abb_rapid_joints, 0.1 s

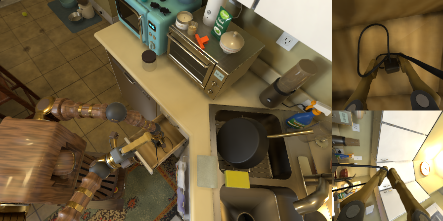R joints 135 15 63 109 -7 64 -127, 507 84 1246, 76 48 44, -30 -34 89, 2. L joints 104 -2 -6 75 35 -23 -69, 544 234 630, 16 -13 -98, -62 -78 1, 48. Torso joints 263. Camera 553 -80 1803, 2 44 -90, 100 7 5
T_ROB_R: MoveAbsJ [135.0,15.0,62.7,109.1,-7.5,64.0,-127.1], vmax, fine, tool0;
T_ROB_R: g_MoveTo 1.6;
T_ROB_L: MoveAbsJ [103.8,-2.3,-5.9,74.8,34.9,-23.4,-68.6], vmax, fine, tool0;
T_ROB_L: g_MoveTo 48.5;
Set_torso [263.1];

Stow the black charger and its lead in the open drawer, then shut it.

T_ROB_R: MoveAbsJ [141.5,13.9,65.0,100.4,0.3,53.3,-130.3], vmax, fine, tool0;
T_ROB_R: g_MoveTo 0.0;
T_ROB_L: MoveAbsJ [111.6,-2.7,-6.4,81.2,34.5,-25.2,-68.5], vmax, fine, tool0;
Set_torso [264.1];
